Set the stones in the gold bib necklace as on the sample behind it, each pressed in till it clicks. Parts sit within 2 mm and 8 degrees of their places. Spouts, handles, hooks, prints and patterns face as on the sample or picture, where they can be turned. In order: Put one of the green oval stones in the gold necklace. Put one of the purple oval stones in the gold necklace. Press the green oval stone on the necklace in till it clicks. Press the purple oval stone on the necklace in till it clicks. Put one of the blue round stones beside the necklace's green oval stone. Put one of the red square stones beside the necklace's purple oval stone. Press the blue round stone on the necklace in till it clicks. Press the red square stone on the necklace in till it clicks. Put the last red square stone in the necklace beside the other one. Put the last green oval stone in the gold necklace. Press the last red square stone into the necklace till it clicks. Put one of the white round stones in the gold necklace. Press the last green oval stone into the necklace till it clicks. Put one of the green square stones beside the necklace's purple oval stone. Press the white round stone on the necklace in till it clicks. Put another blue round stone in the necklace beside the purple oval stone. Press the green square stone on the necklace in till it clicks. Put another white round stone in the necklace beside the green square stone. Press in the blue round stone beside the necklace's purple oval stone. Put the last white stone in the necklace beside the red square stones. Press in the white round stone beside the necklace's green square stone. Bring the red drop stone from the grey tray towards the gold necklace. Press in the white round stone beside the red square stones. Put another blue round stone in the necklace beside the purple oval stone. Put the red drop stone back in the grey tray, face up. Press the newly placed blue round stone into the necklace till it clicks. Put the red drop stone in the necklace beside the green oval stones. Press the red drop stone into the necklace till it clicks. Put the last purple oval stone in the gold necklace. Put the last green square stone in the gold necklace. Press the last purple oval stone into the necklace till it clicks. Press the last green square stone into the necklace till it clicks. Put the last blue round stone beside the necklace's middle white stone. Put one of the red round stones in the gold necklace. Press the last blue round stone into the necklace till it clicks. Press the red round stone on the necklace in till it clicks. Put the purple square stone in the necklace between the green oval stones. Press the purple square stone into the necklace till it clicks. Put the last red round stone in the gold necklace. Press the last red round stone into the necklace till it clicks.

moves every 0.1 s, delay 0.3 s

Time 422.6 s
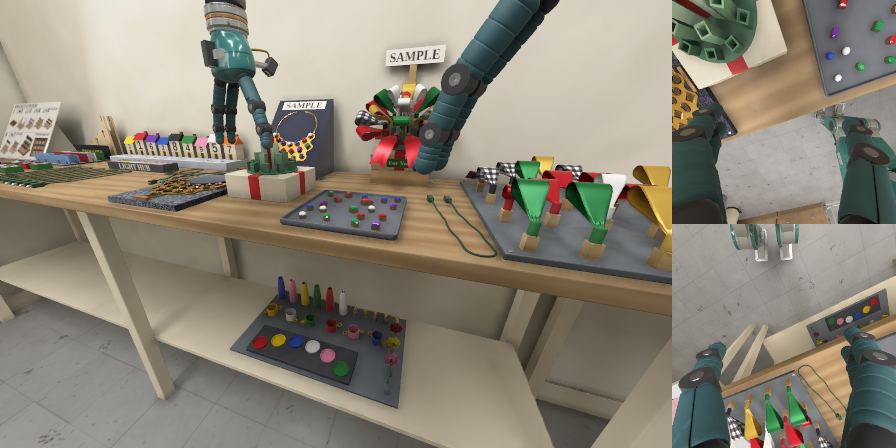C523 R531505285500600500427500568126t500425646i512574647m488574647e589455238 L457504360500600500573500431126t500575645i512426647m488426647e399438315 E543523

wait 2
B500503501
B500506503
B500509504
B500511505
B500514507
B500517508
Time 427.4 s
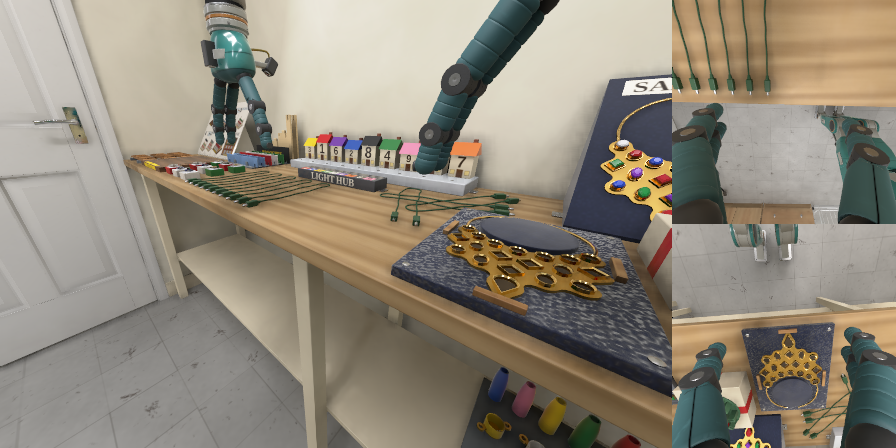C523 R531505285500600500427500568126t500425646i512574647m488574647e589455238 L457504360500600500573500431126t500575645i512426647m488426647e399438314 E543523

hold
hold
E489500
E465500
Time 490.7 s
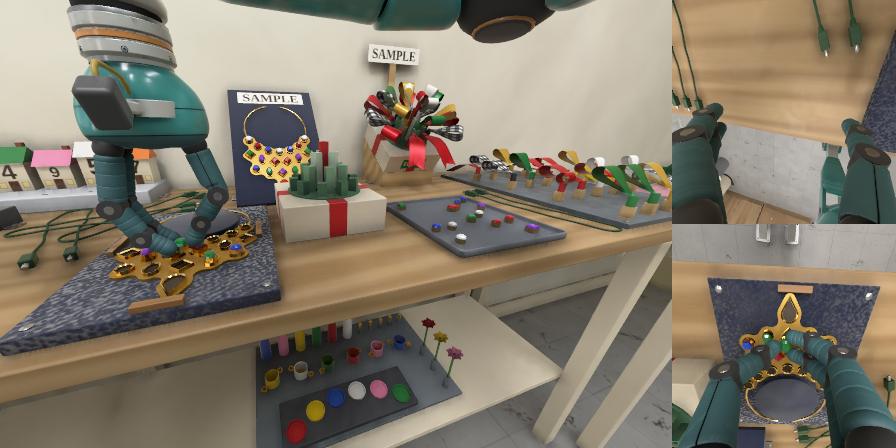C523 R457527303500600500408500461005t500488646i512510647m488511647e531471309 L405514286475597492592526529126t500575645i512426647m488426647e375442233 E484523

hold
R500501500
hold
hold
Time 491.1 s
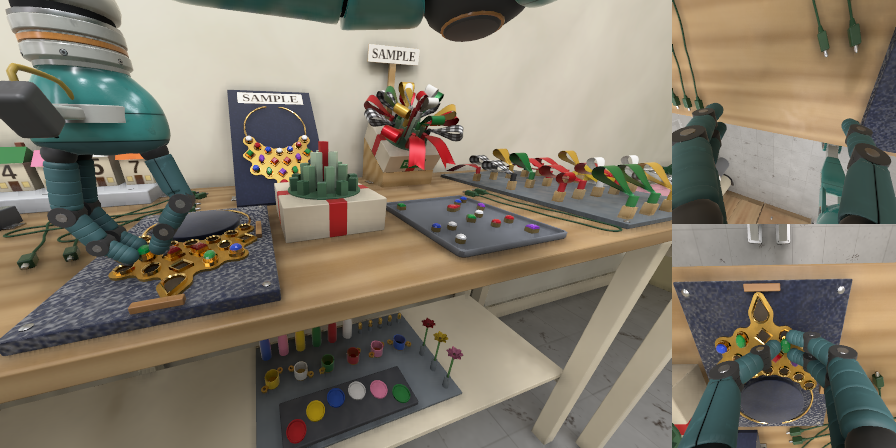C523 R450528301500600500406500466005t500488646i512511647m488511647e525472307 L405514286475597492592526529126t500575645i512426647m488426647e375442233 E484523

R500503500
R501506501
R501507500500499500500
R500506500
R500504500
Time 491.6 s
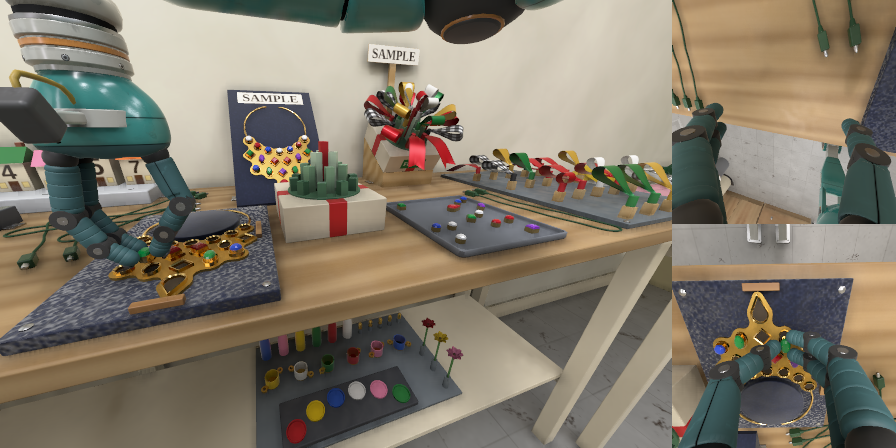C523 R450529301500600500406500466005t500488646i512511647m488511647e525472307 L405514286475597492592526529126t500575645i512426647m488426647e375442233 E484523

R500503500
hold
hold
hold
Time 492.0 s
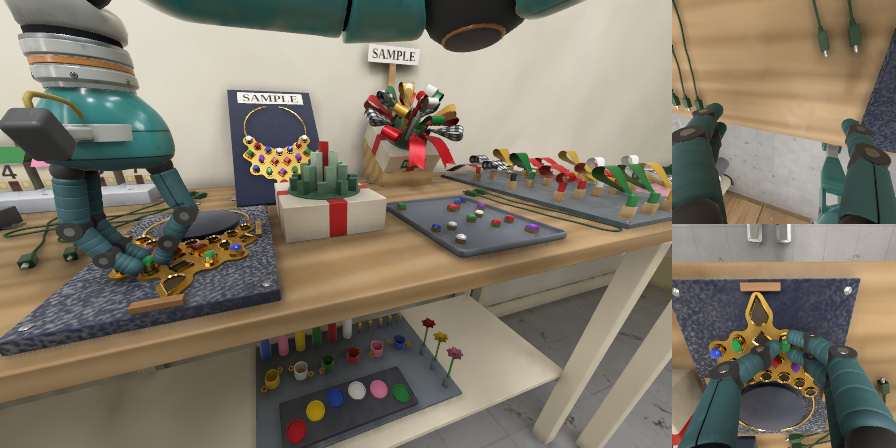C523 R451531301500600500406500465005t500488646i512511647m488511647e525474306 L405514286475597492592526529126t500575645i512426647m488426647e375442233 E484523

hold
Rt500502499m500499499
Rt500501500i500499500m500499500
Rt500499500i500501500m500501500
Rt500497500i500502500m500502500
Rt500496500i500504500m500503500
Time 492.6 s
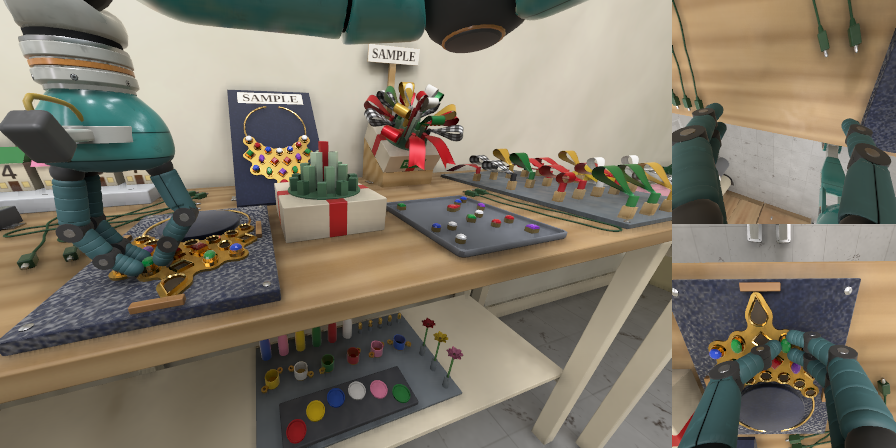C523 R451531301500600500406500465005t500489646i512511647m488511647e525474306 L405514286475597492592526529126t500575645i512426647m488426647e375442233 E484523

Rt500496500m500503500
Rt500496501
Rt500495501
R501499501 L501500500
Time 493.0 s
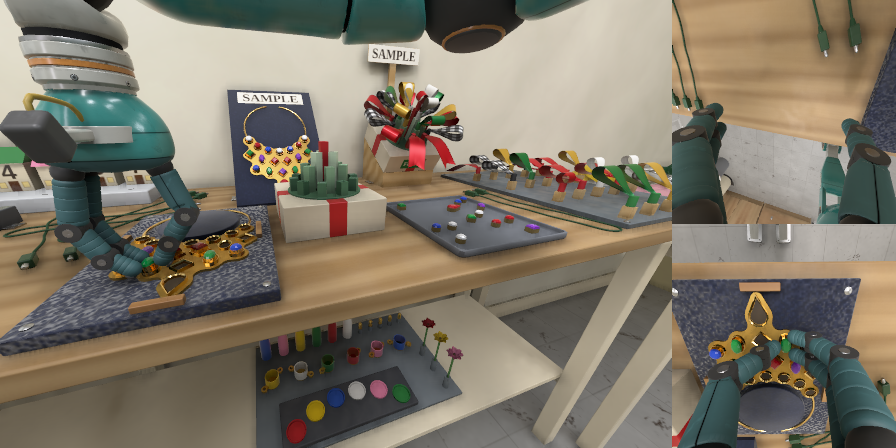C523 R451531301500600500406500465007t500488645i512512647m488512647e525474306 L405514286475597492592526529126t500575645i512426647m488426647e375442233 E484523

R502493501t500494502 L507500502
R507487502 L516500505
R521488505500501500500t500499500 L528500509
R537493509t500502499 L537500512
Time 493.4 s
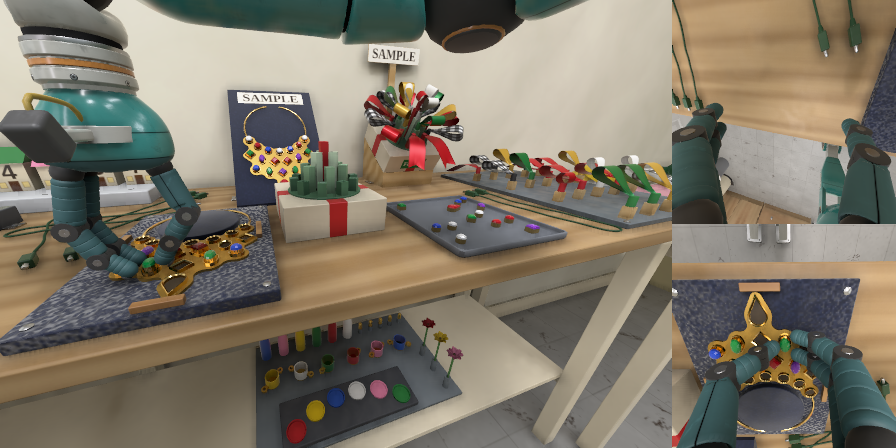C523 R451531301500600500406500465012t500486645i512515647m488515647e526474307 L405514286475597492592526529126t500575645i512426647m488426647e375442233 E484523

R547497512500501500500 L542501514e522497532
R550499512500502500500m500499500 L541502513
R550500512e550497508 L535505510
R550501512500502499500 L526508508
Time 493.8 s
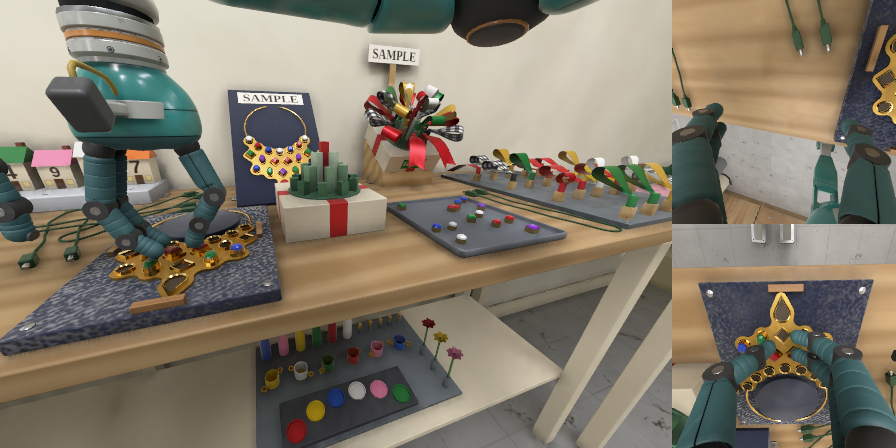C523 R457527303500600500406500466016t500482646i512515647m488515647e534472310 L414514289475597492592526529126t500575645i512426647m488426647e380443242 E484523

R550500512 L515508505
R550499512500502500500 L507507502
R550500512499502500500 L502505500
R550500512499502499500
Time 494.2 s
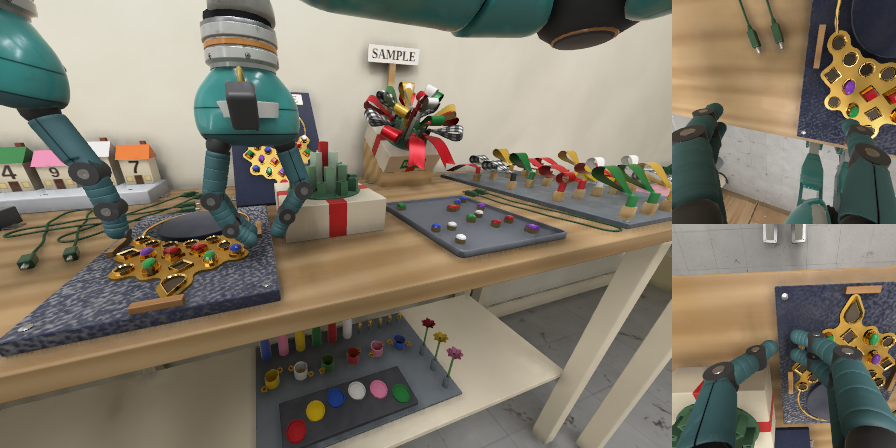C523 R481526309500600500405500468014t500484646i512515647m488514647e556472314 L431516295475596492592527529126t500575645i512426647m488426647e389443254 E484523

R550500512500502499500
R550500512
R550500512500502500500e546489481
R549501512
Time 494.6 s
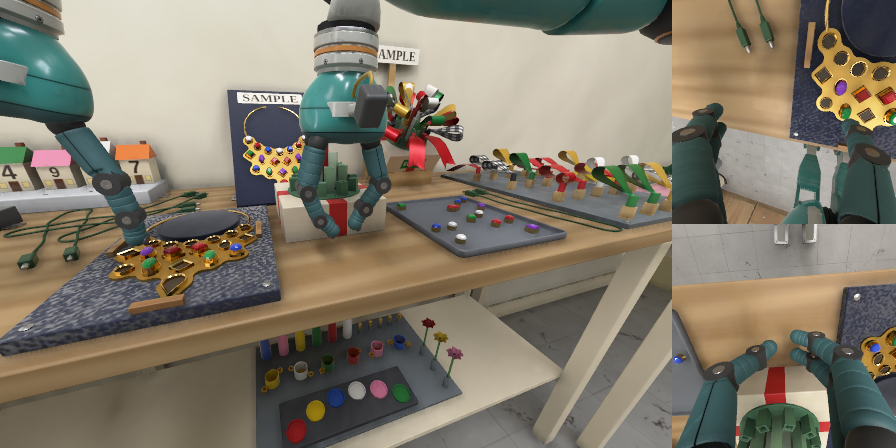C523 R503526315500600500404500471014t500484646i512515647m488514647e578471311 L432518295475596492592526529126t500575645i512426647m488426647e390444255 E484523

R548502512500502499500
R545503511i500499500 L500501501
R538506510500501500500
R529509507500501500500 L500500500
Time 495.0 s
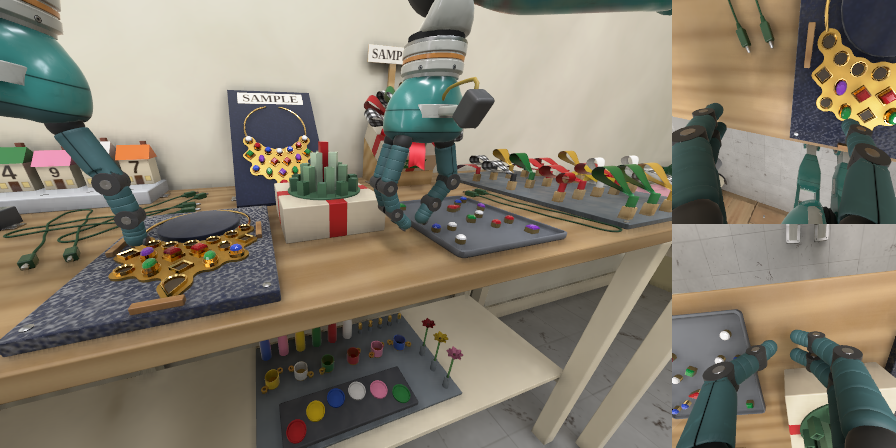C523 R525526320499600500404499473014t500484646i512515647m488514647e599467303 L432518295475597493592526529126t500575645i512426647m488426647e390444255 E484523

R517510504
R507508502500501499500
R502505501
R500503501500501500500
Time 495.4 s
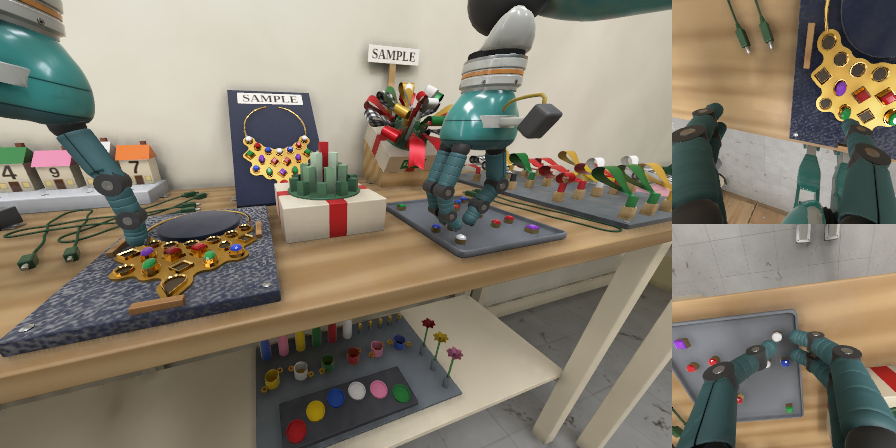C523 R541529324500600500403500475014t500484646i512514647m488514647e611465295 L432518296475597492592526529126t500575645i512426647m488426647e390444255 E484523

R500501500
hold
hold
hold
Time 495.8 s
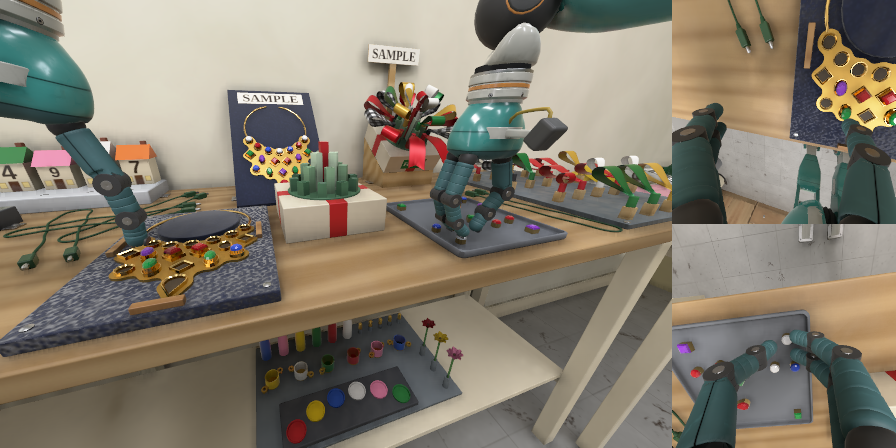C523 R544531325500600500403500476013t500484646i512514647m488514647e612465294 L432518295475597492592526529126t500575645i512426647m488426647e391444255 E484523

R500503500t500496500i500505500m500505500
R501507500
R501508500
R500507500
R500506500
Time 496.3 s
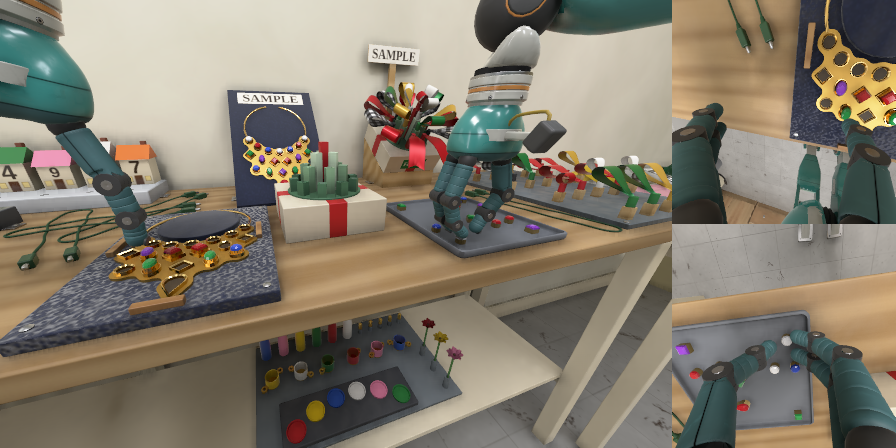C523 R544532325500600500403500477015t500483646i512515647m488515647e612466294 L432518295475597492592526529126t500575645i512426647m488426647e391444255 E484523

R500505500
hold
hold
Rt500504500i500495500m500495500 L500503501
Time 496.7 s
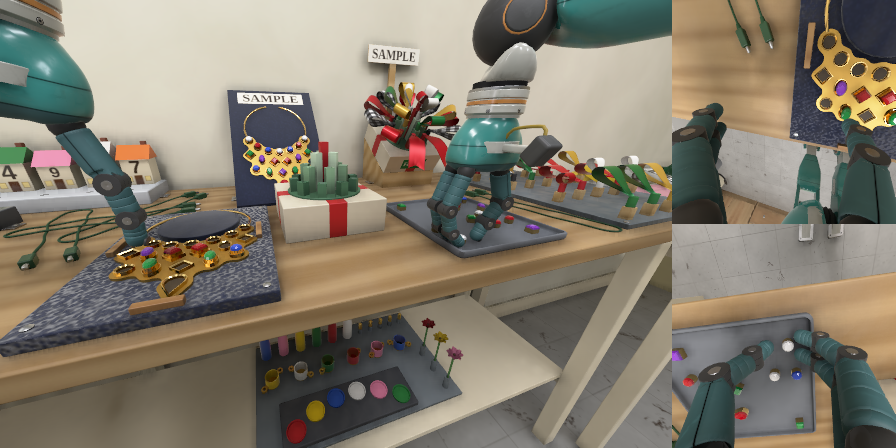C523 R544535325500600500403500477022t500480646i512519647m488519647e612467294 L432518295475597492592526529126t500575645i512426647m488426647e391444255 E484523

R501501499t500505500 L500505502
Rt500505500i500494500m500494500 L500507502
Rt500505500i500494500m500494500 L500508501
R500501500t500505500i500495500m500494500 L500509500
Rt500505500i500494500m500494500 L500509500
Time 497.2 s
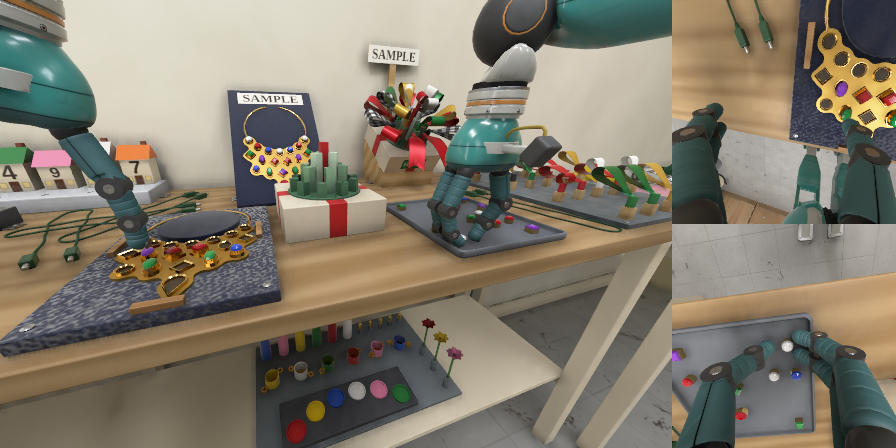C523 R544535325500600500403500477016t500482646i512516647m488516647e612467294 L432519296475597492592526529126t500575645i512426647m488426647e391445256 E484523

Rt500505500i500494500m500494500 L500507500
Rt500500499i500494500m500499500 L500504500
Rt500503498i500498498m500497498
Ri500500498
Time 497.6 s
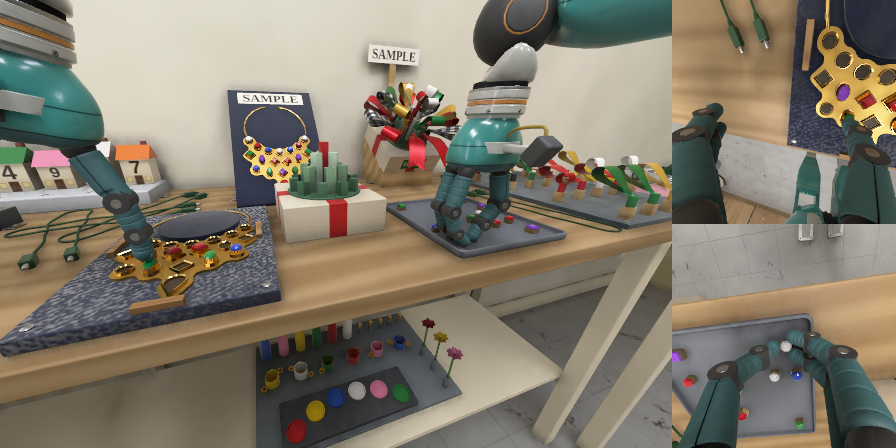C523 R544535325500600500403500477006t500487646i512510647m488510647e612467294 L432523296475596492592526529126t500575645i512426647m488426647e391447256 E484523

Ri500501499
Lt500501500
R500499500 L499504499
R499492500 L498514499
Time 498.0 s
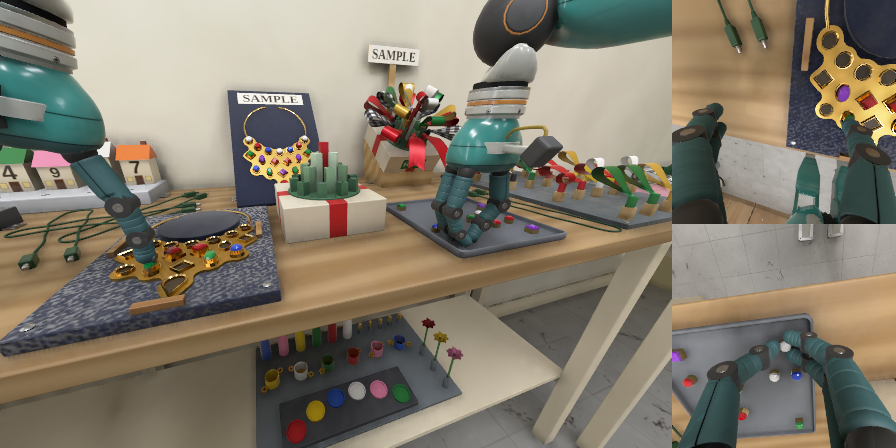C523 R544535325500600500403500477004t500488645i512508646m488509647e612467294 L432523296476597493592525529126t500575645i512426647m488426647e390447256 E484523

R496484500500501500500 L497523499
R482479500500504500500 L496523498
R466479502500508500500e476498519 L496520498
R455482503500511500500e465500525 L498511499
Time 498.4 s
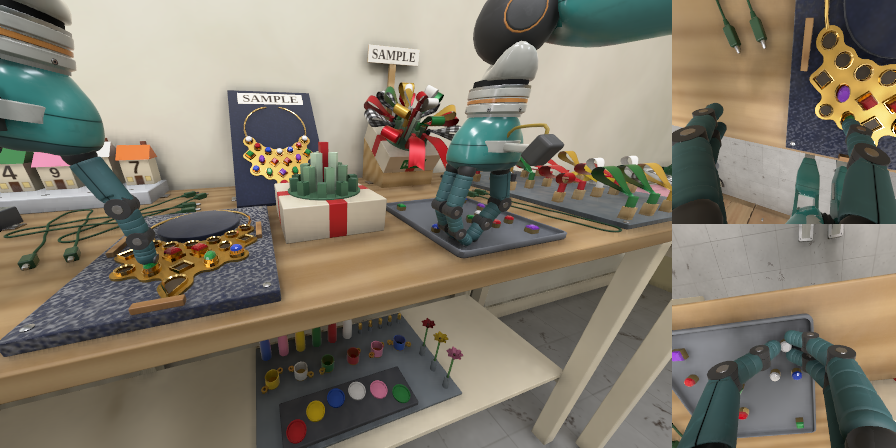C523 R544534324500600500403500477004t500488645i512509646m488509647e612467294 L432524296477597494592524530126t500575646i512426647m488426647e390448256 E484523

R451484503500513500500 L499500499
R450486501500513500500 L499486500e511489508
R450487500500512501500 L496474503e509482503
R449489500500512501500 L488472509
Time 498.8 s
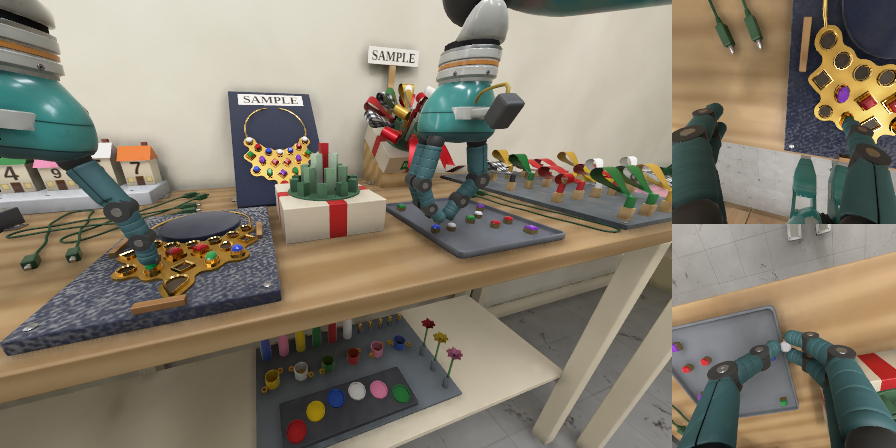C523 R531525324500600500401500487004t500488645i512509646m488509647e602466301 L432525296481598496594519530126t500575645i512426647m488426647e388449254 E484523

R449491501500513500500 L478480515
R448494502500513500500 L468491521t500499500
R448495503500513500500 L462497525
R449498505500512500500 L466500522
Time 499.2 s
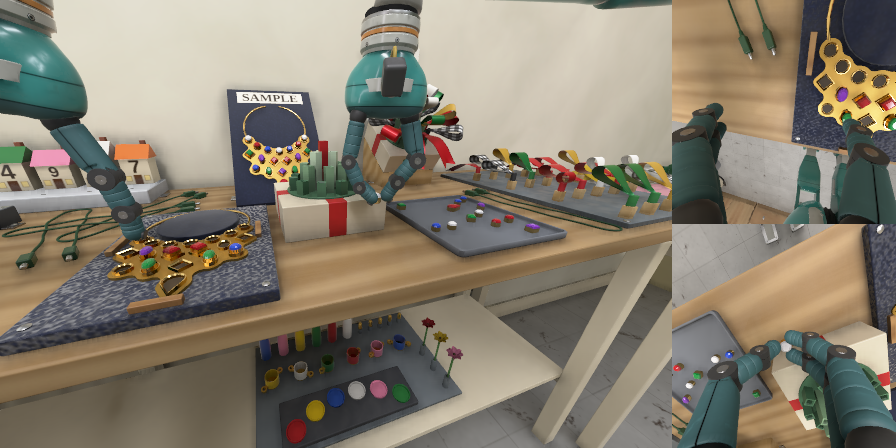C523 R512520324500600500400500504004t500488645i512509646m488509647e583466310 L430517297476597493592525529126t500576645i512426647m488426647e389443254 E484523

R450501506500512501500 L473500517
R452507507501512501500e452500498 L481500512
R456514507501512500500e455502495 L488501508
R466518506500509500500 L495501504
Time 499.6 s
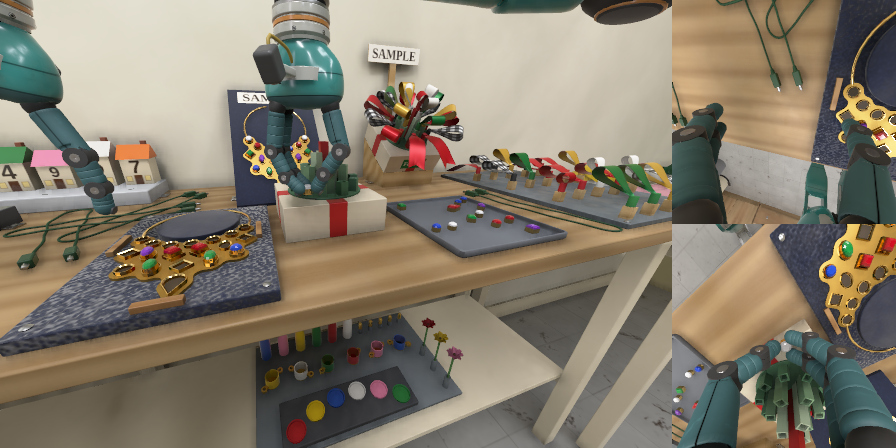C523 R487517326501600499403501526004t500488645i512509646m488509647e560467314 L415514307476597492592526529126t500575645i512426647m488426647e387444252 E484523

R477520505500506501500
R488516504501503501500
R496511502
R499506500500501500500 L500500500
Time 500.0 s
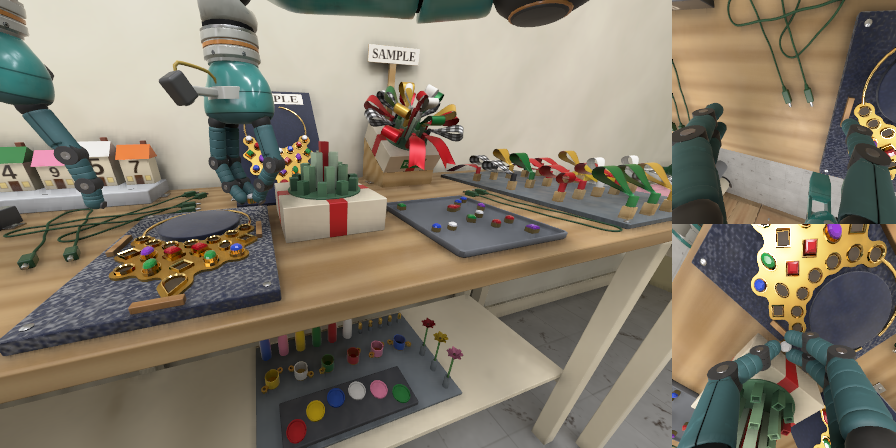C523 R468522328501600499409501541004t500488645i512509646m488509647e541468312 L409514311475597492592526529126t500575645i512426647m488426647e387445252 E484523

R500504500
hold
hold
hold
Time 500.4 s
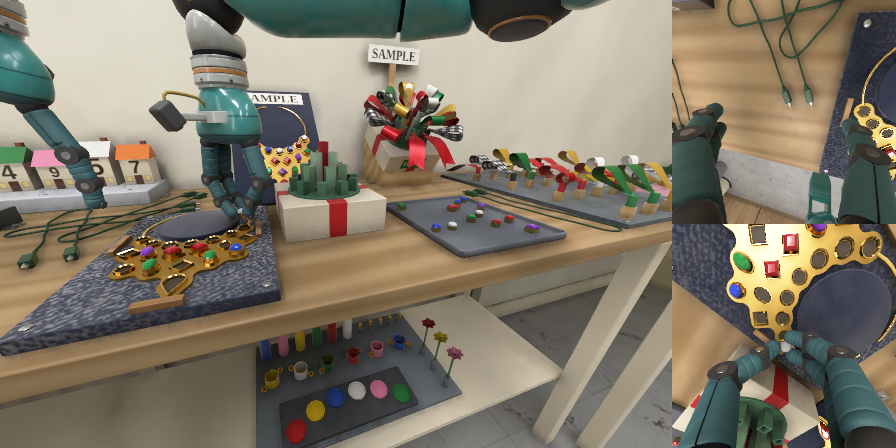C523 R465527329500600500410500544004t500488645i512509646m488509647e537471311 L409514311475597492592526529126t500575645i512426647m488426647e387445252 E484523

R500503499
R500506498
R500508499
R500506500
R500505500
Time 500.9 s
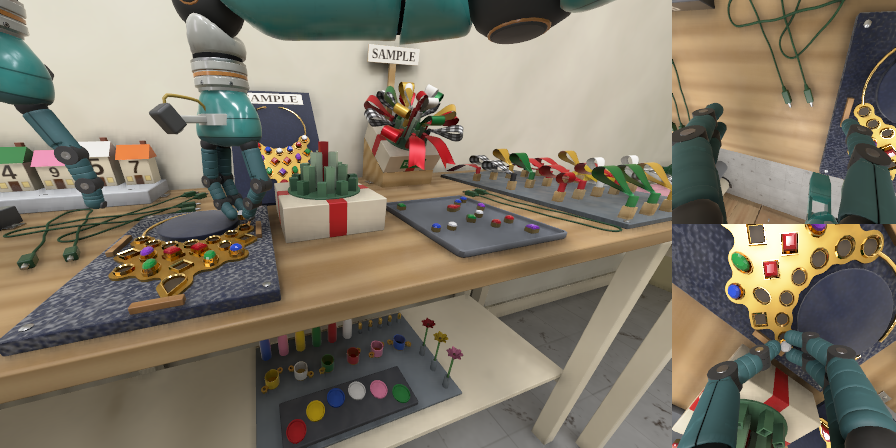C523 R465528329500600500411500545004t500488645i512509646m488509647e537471311 L409514311475597492592526529126t500575645i512426647m488426647e387445252 E484523

hold
R500502500
hold
hold
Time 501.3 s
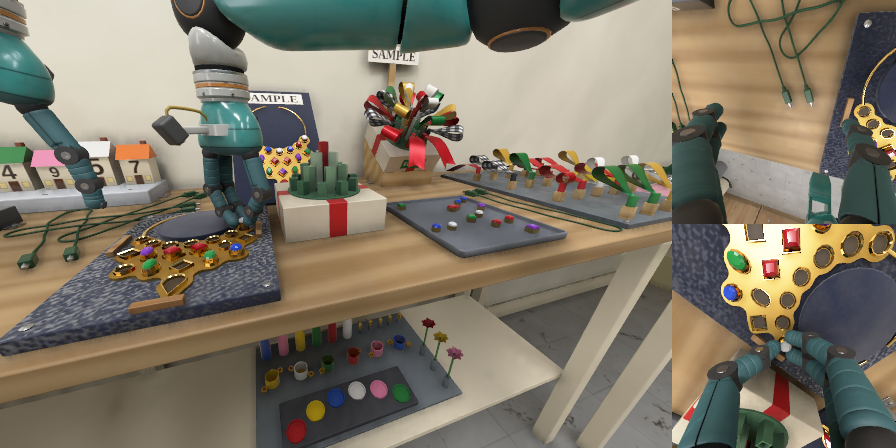C523 R465531329500600500411500545004t500488645i512509646m488509646e537473311 L409514311475597492592526529126t500575645i512426647m488426647e387445252 E484523

Rt500501500m500499500
Rt500501500m500500501
Rt500499500i500502500m500502500
Rt500497500i500503500m500503500
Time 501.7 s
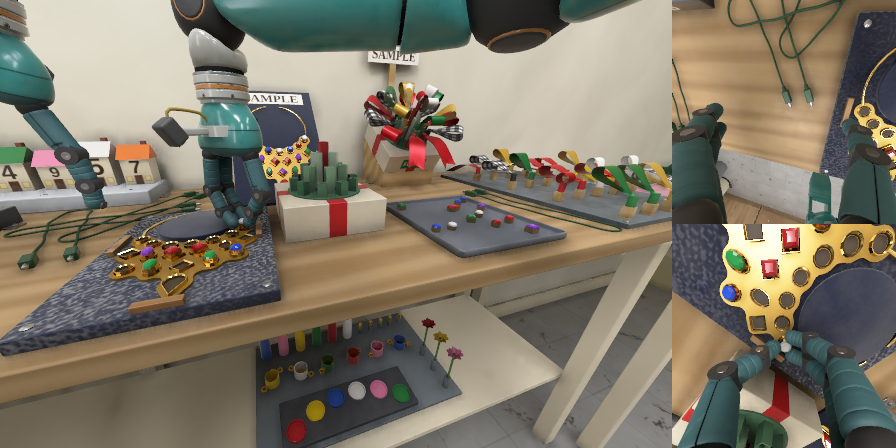C523 R465531329500600500411500545004t500488645i512509646m488509646e537473311 L409514311475597492592526529126t500575645i512426647m488426647e387445252 E484523

Ri500504500m500504500
hold
Rt500498500
Rt500497500m500503501
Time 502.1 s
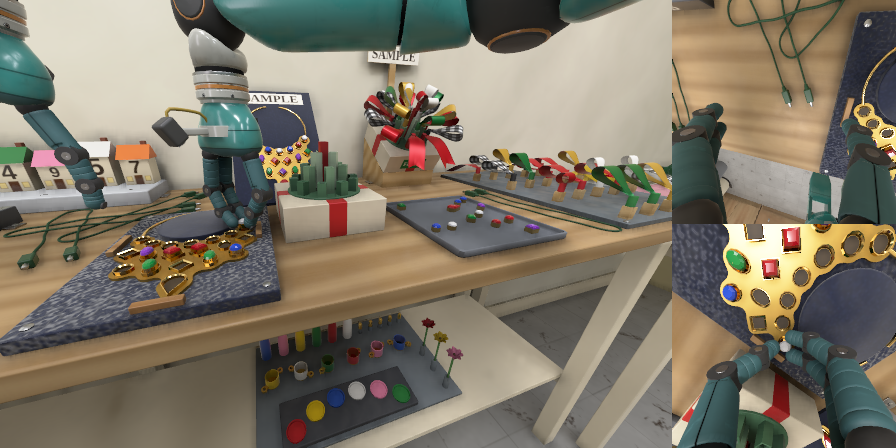C523 R465531329500600500411500545006t500486646i512510646m488509646e537473311 L409514311475597492592526529126t500575645i512426647m488426647e387445252 E484523

R501496500m500503501 L504500501
R501488500m500503501 L511500503
R508478499t500499500 L521500507
R521469498t500501500i500501500 L532500510
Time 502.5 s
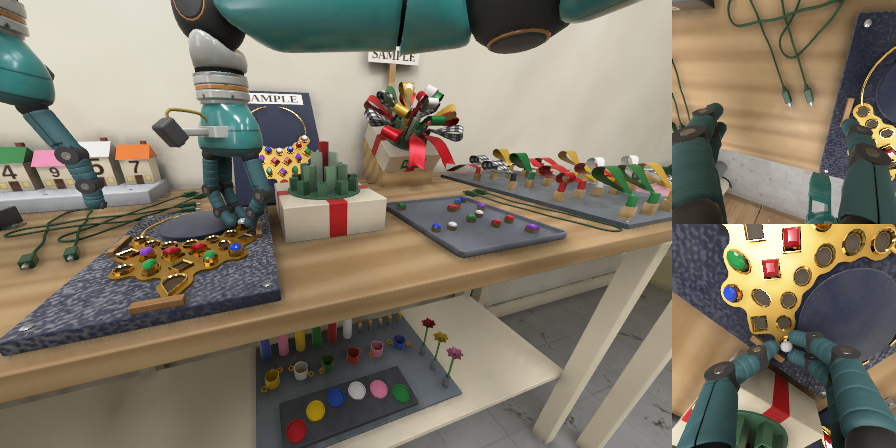C523 R465531329500600500411500545009t500485645i512513646m488511645e537473311 L409514311475597492592526529126t500575645i512426647m488426647e387445252 E484523

R535468497i500502500e536483507 L541500513e526499523
R544473496e545485506 L545500514e531499525
R549479497e548489503 L546501514e532501524
R550484499 L543503513
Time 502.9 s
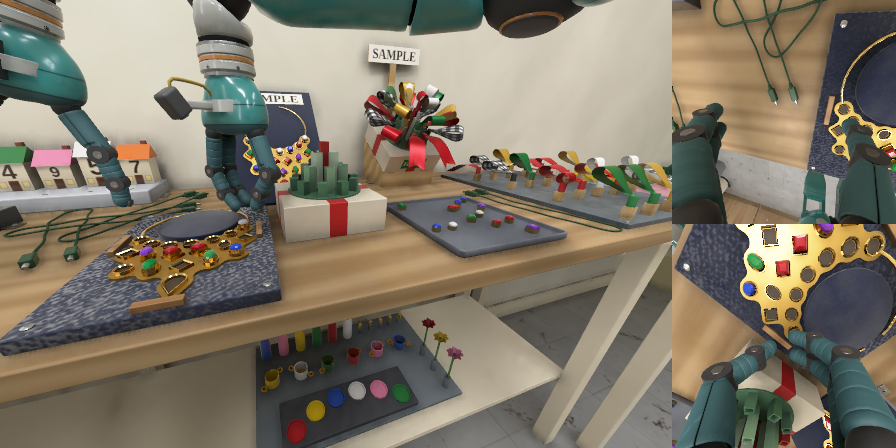C523 R468524328500600500411500545013t500483645i512513646m488514646e542469312 L416514313475597492592526529126t500575645i512426647m488426647e392446257 E484523

R551488504 L537504512
R551494511500499500500 L530507509
R549500518 L520508506
R545506525 L511508503
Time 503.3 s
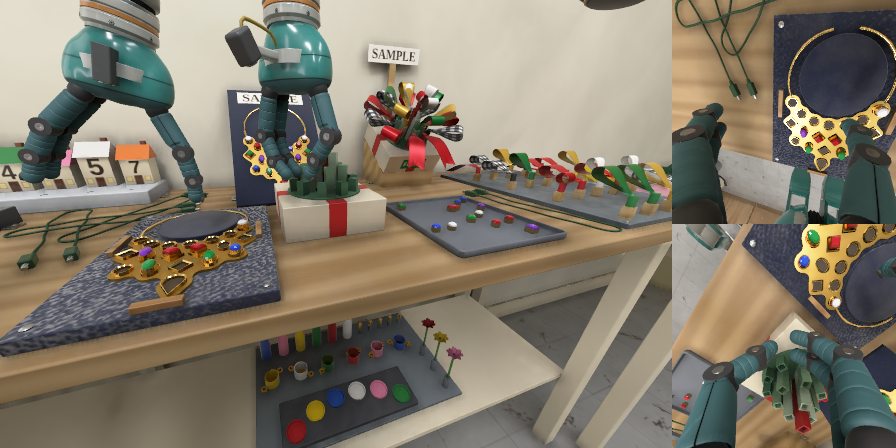C523 R490513327500600500411500545013t500484645i512515646m488514646e563464314 L437514320475596492592526529126t500575645i512426647m488426647e405446267 E484523

R540512530 L504506502
R536517534e519503494
R533522535
R529525534
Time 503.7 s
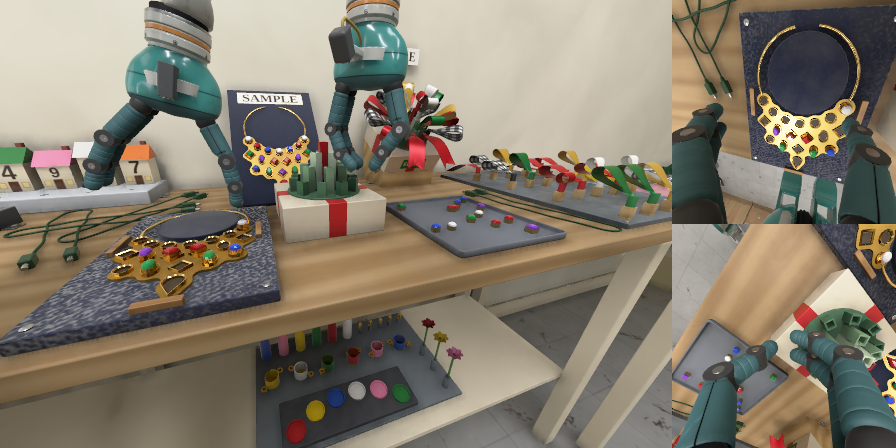C523 R511512335500600500410500544013t500484645i512515646m488514646e581464311 L447517323475596492592526529126t500575645i512426647m488426647e413449272 E484523

R524527530 L500501500
R517525523
R511521514
R505515506
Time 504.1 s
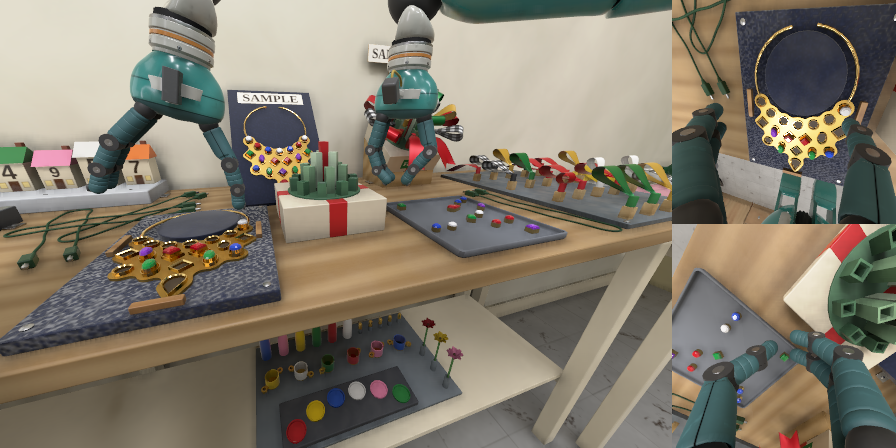C523 R525521350500600500410500544013t500484645i512515646m488514646e588467308 L447518323475597492592526529126t500575645i512426647m488426647e413449272 E484523

R502509502
R500504501
R500502500
hold
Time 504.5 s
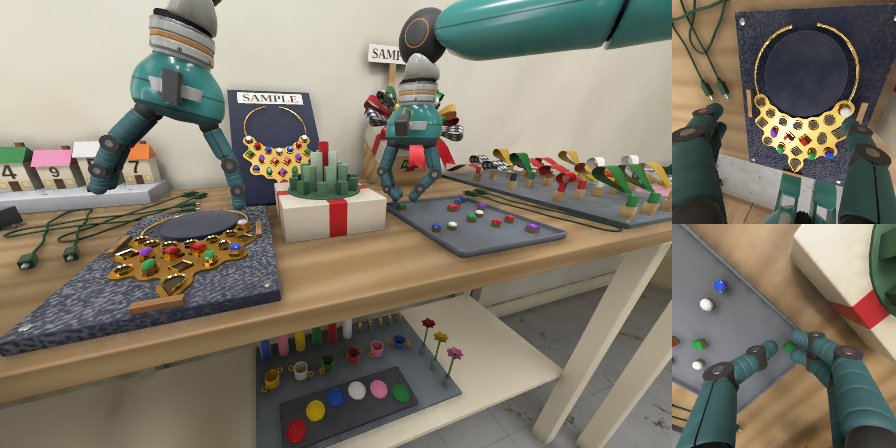C523 R531530357500600500410500544013t500484645i512515646m488514646e588471308 L447518323475597492592526529126t500575645i512426647m488426647e413449272 E484523

hold
hold
R499502501t500495500i500504500m500505500
R498504501500499500500
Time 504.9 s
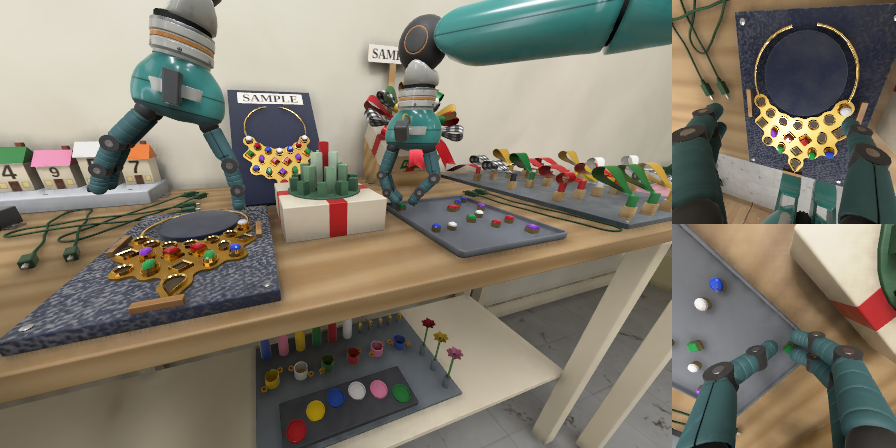C523 R531531357500600500410500544013t500484645i512515646m488514646e588472308 L447518323475597492592526529126t500575645i512426647m488426647e413449272 E484523

R500504500i500504500
R504502498
R507501497
R508500496
R507499496
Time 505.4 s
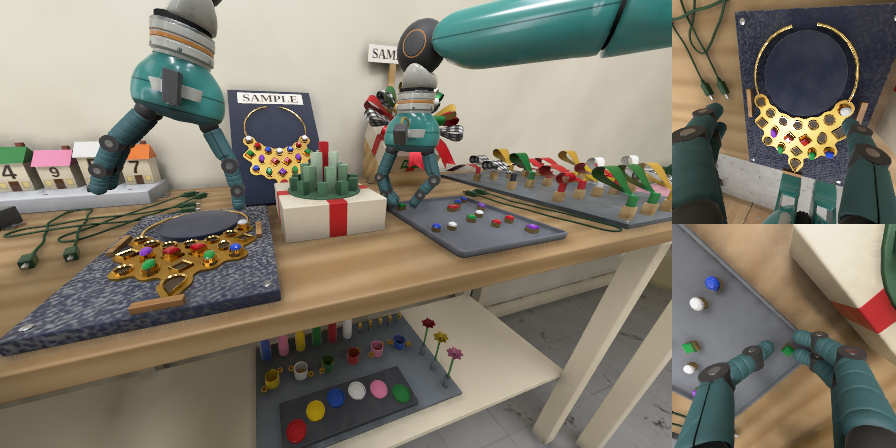C523 R531533357500600500410500543021t500480645i512518646m488518646e587472308 L447518323475597492592526529126t500575645i512426647m488426647e413449272 E484523

R506499498
R504499502
R502498506
R500498507
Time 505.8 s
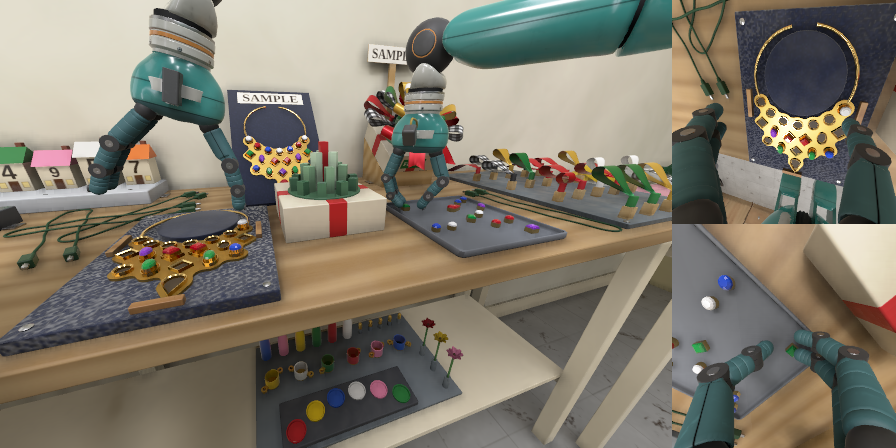C523 R533533356500600500410500543022t500480645i512519646m488519646e591472307 L447518323475597492592526529126t500575645i512426647m488426647e413449272 E484523

R500498506
R500499504
hold
hold
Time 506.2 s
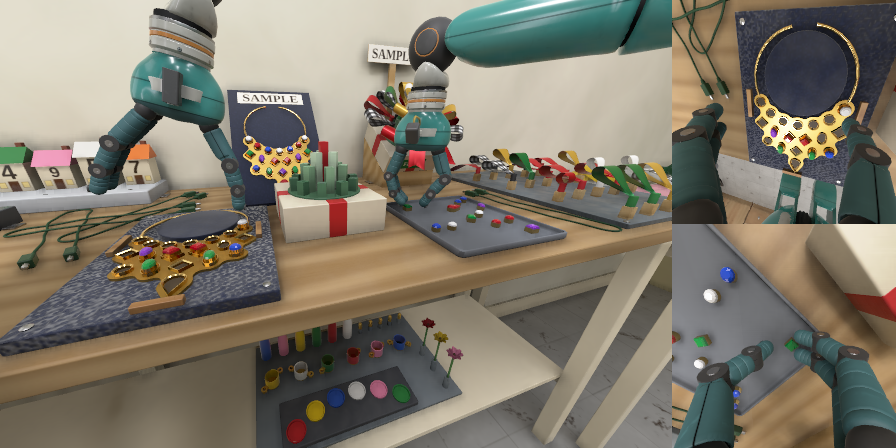C523 R535532357500600500410500543022t500480645i512519646m488519646e590472307 L447518323475597492592526529126t500575645i512426647m488426647e413449272 E484523

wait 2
R499502501500502500500
R499505502500503500500
R499507501
R499507501500501500500
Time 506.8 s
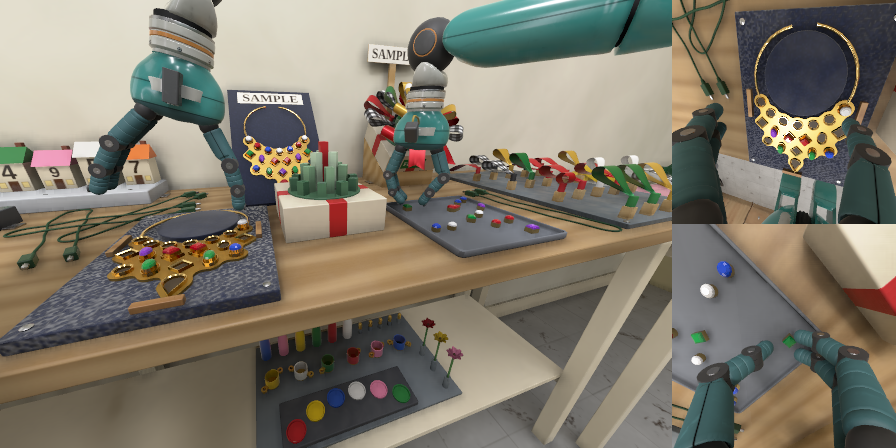C523 R535532358500600500410500543022t500480645i512519646m488519646e590472307 L447518323475597492592526529126t500575645i512426647m488426647e413449272 E484523

R500506500
R500505500
hold
hold
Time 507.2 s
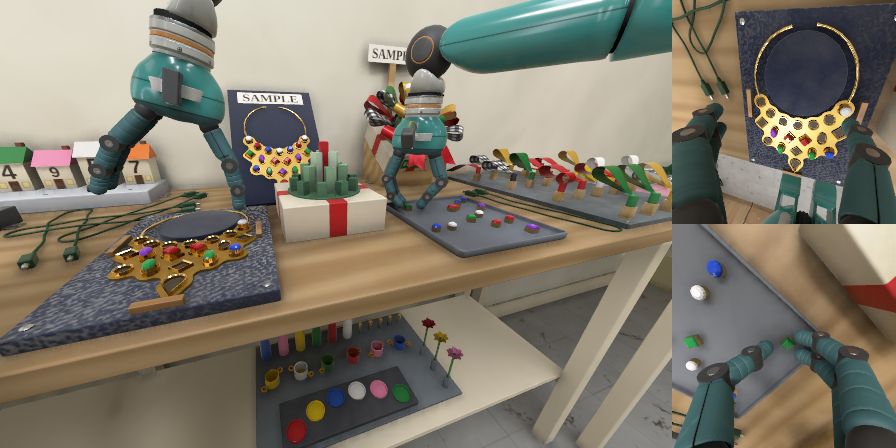C523 R534534359500600500411500546022t500480645i512519646m488519646e589473308 L447518323475597492592526529126t500575645i512426647m488426647e413449272 E484523

L500500500
hold
Rt500503500i500496500m500496500
Rt500504500 L498502502
R501500500i500496500m500496500 L497504504
Rt500504500i500496500m500496500 L498507503
Rt500504500i500496500m500496500 L500508502
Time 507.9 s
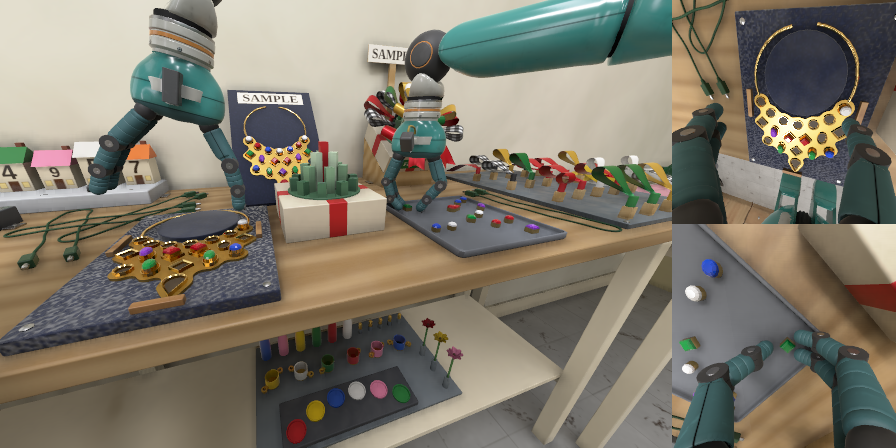C523 R534535359500600500411500546022t500480645i512519646m488518646e589473308 L447518323475597492592526529126t500575645i512426647m488426647e413449272 E484523

Ri500496500m500496500 L501509501
R500501500t500504500i500495500m500495500 L500508500
Rt500504500m500495500 L499507500
Rt500499500i500495500m500495500 L499505500
